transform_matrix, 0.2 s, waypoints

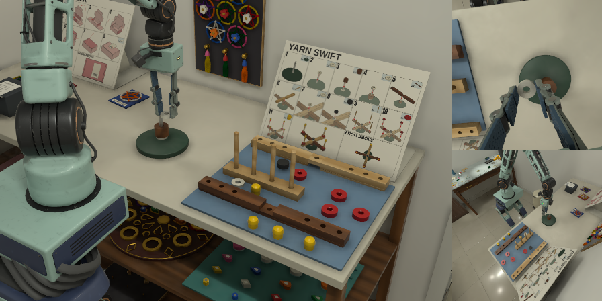R 475 68 931, 0 -1 -100, -10 99 -1, 33. Base. Camera -554 -721 1610, 73 43 -54, 50 -86 0
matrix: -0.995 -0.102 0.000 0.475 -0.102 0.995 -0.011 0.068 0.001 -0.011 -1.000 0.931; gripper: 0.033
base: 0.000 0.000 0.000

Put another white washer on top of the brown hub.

matrix: -0.994 -0.105 0.005 0.499 -0.105 0.994 -0.005 0.105 -0.004 -0.006 -1.000 0.936; gripper: 0.029
